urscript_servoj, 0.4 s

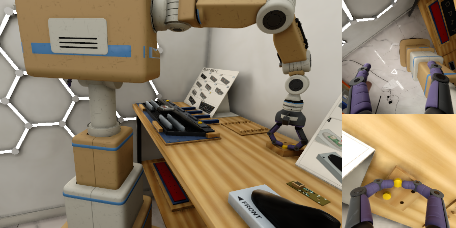R joints 82 109 -130 77 -43 12 5, 32 -692 21, 0 0 -100, 54 84 0, 15, tips 0 -18 127, 0 13 127. L joints 111 40 -116 141 -70 1 -82, 255 255 171, 0 0 -100, 0 -100 0, 126, tips 0 75 146, 0 -74 147. Torso joints 615. Base. Camera -697 -392 328, 95 16 -27, 18 -98 3
servoj([1.4269, 1.9043, -2.2665, 1.3475, -0.7544, 0.2118, 0.0845]) # right
rq_move(226) # right
set_thumb([0.000, -0.018, 0.127]) # right
set_index([0.000, 0.013, 0.127]) # right
servoj([1.9438, 0.6900, -2.0193, 2.4682, -1.2232, 0.0191, -1.4243]) # left
rq_move(0) # left
set_thumb([0.000, 0.075, 0.146]) # left
set_index([0.000, -0.074, 0.147]) # left
set_torso([0.615])
set_base([0.000, 0.000, 0.0000])

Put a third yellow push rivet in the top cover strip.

servoj([1.4272, 1.9036, -2.2676, 1.3457, -0.7539, 0.2133, 0.0844]) # right
rq_move(255) # right
set_thumb([0.000, -0.013, 0.127]) # right
set_index([0.000, 0.007, 0.127]) # right
servoj([1.9439, 0.6886, -2.0189, 2.4677, -1.2232, 0.0197, -1.4230]) # left
set_base([0.000, 0.000, -0.0003])
